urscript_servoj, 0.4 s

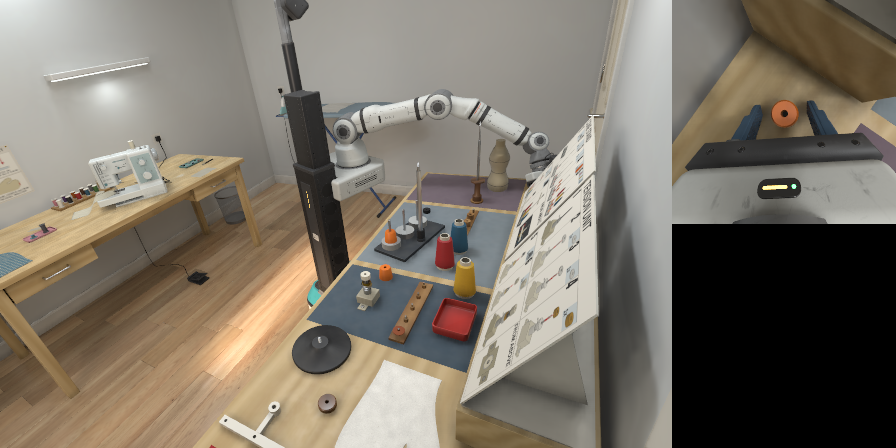R joints 61 73 48 143 -47 79, 355 -748 819, -25 -47 -85, -89 46 0, 64. Torso joints 514. Base. Camera -890 -1277 1493, 47 74 -48, 79 -59 -15
servoj([1.0731, 1.2757, 0.8291, 2.4879, -0.8127, 1.3822])
rq_move(106)
set_torso([0.514])
set_base([0.000, 0.000, 0.0000])

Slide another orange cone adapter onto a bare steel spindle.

servoj([1.0731, 1.2775, 0.8260, 2.4884, -0.8139, 1.3812])
rq_move(194)
set_base([0.000, 0.000, 0.0001])
